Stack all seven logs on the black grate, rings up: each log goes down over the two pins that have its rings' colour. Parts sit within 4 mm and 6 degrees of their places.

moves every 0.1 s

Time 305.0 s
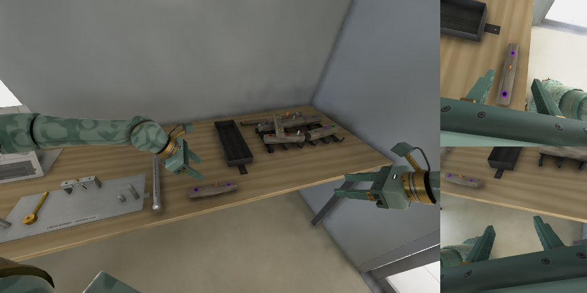C542 R589599319456572554577500564066e632538224 L483606341559580511519500402064e387543306 E520541

L500538502
L500534500
L499525500
L500513500
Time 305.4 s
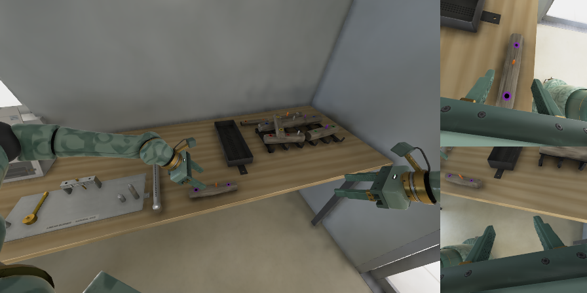C542 R589599319456572554577500564066e632538224 L483621341559580511518500402064e390548308 E520541

L500504500
hold
hold
L510509502
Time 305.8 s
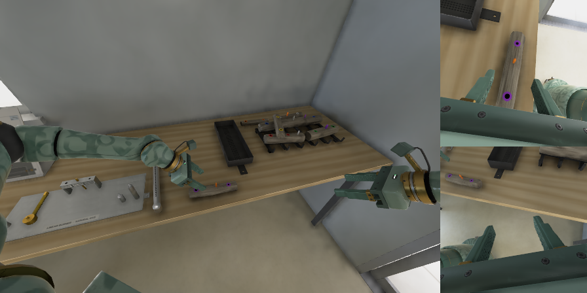C542 R589599319456572554577500564066e632538224 L483623342559580511518500402064e391549308 E520541

L520518504
L523526504
L518529503e523513514
L511528502
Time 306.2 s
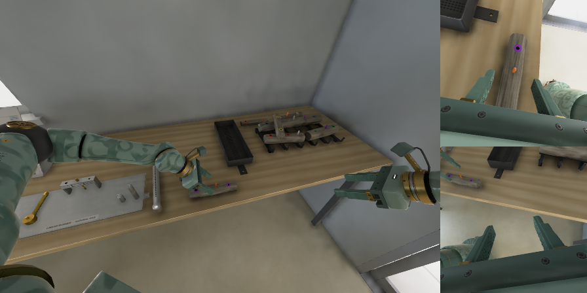C542 R589599319456572554577500564066e632538224 L491632343559580511518500402064e399554314 E520541

L505524501
L501519500
L499514500
L499508500
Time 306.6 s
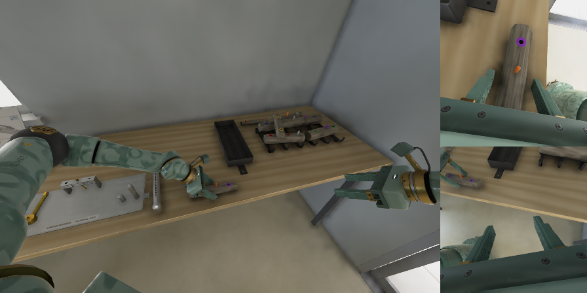C542 R589599319456572554577500564066e632538224 L493640343559580511518500402064e403558316 E520541

hold
hold
L500499499500500500460
L500499499500500500460
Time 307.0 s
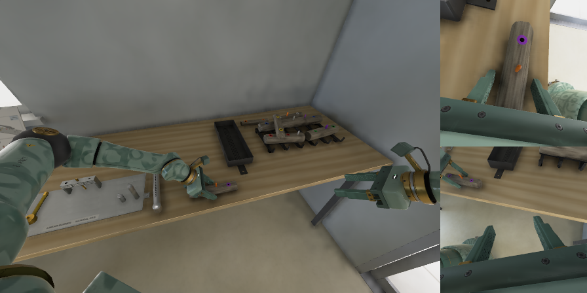C542 R589599319456572554577500564066e632538224 L493642343559580511518500402047e403559316 E520541

L500499500500500500460
L500500500500500500490
L500500500500500500490
L500500500500500500490
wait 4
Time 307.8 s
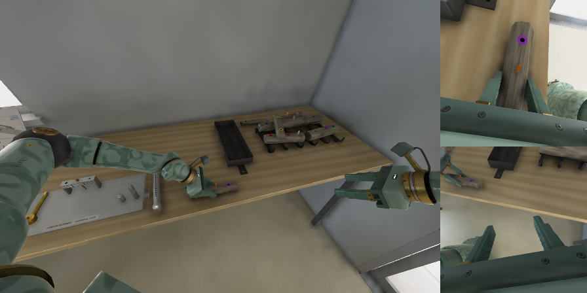C542 R589599319456572554577500564066e632538224 L493642343559580511518500402039e403559316 E520541

L500484500
L500467500
L501451500
L500445499
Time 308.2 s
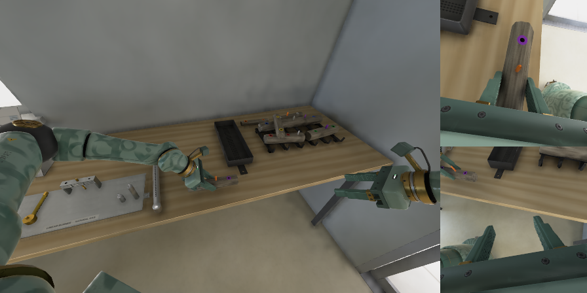C542 R589599319456572554577500564066e632538224 L492628343559580511519500402039e400554315 E520541

L500441501500498499500e487472495
L500442505500495499500
L501450511500490500500
L500460518500485500500
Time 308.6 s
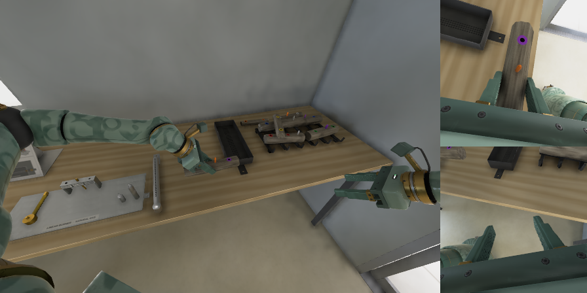C542 R589599319456572554577500564066e632538224 L492607347557580517529500404039e396544313 E520541

L499475522500482499500
L498488522500481499500
L496496521501481500500
L495498521501481500500
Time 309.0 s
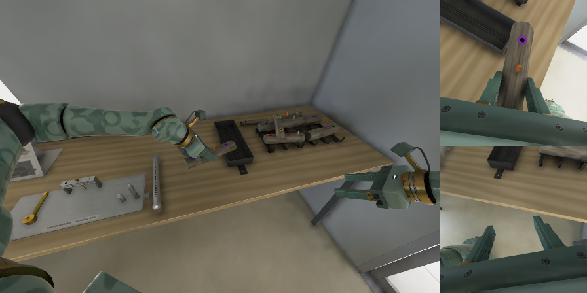C542 R589599319456572554577500564066e632538224 L491603356551580532553500416039e397542314 E520541

L493499520500481500500
L492499519500481499500
L491498517500480500500
L490498516501480500500
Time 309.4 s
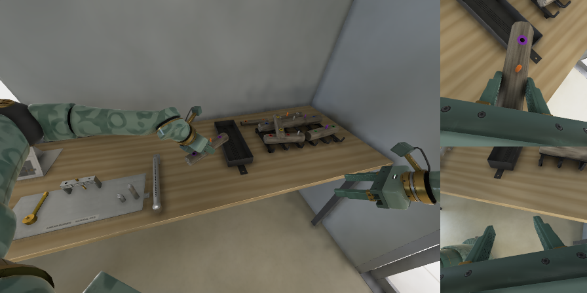C542 R589599319456572554577500564066e632538224 L488603364540580545575500434039e399543315 E520541

L489498515501481500500e506498504
L488499514500481500500e506497504
L487499513500481500500e507499504
L486499511500481500500e505498503
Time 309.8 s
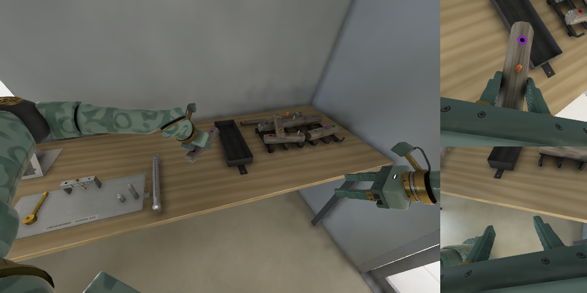C542 R589599319456572554577500564066e632538223 L483603370526580554590500457039e402542317 E520541

L486499509500481500500
L485498508500481500500
L485498506500481500500
L484498505501481500500
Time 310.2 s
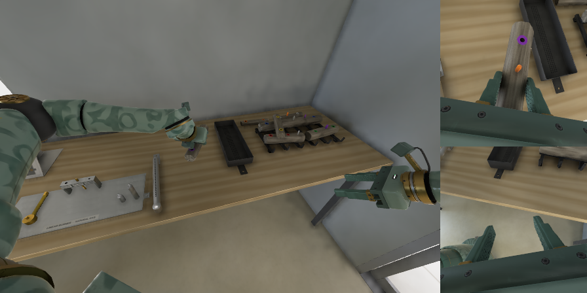C542 R589599319456572554577500564066e632538224 L477603374510580559599500483039e404542318 E520541

L484499503501480500500
L484499502500480500500
L485499500500481500500
L485498498500481500500
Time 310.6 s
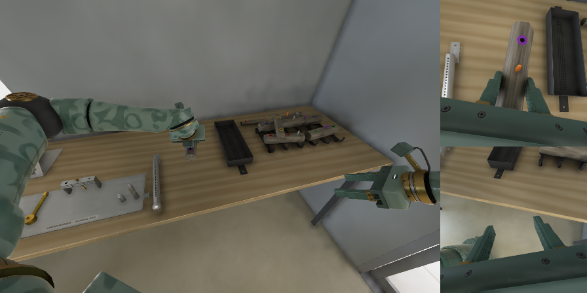C542 R589599319456572554577500564066e632538224 L470603374493580560599500512039e407542320 E520541

L485499497500481500500e508493504
L485498496500481500500e509487504
L486499494500481500500e513482505
L486498492500481500500e511485504
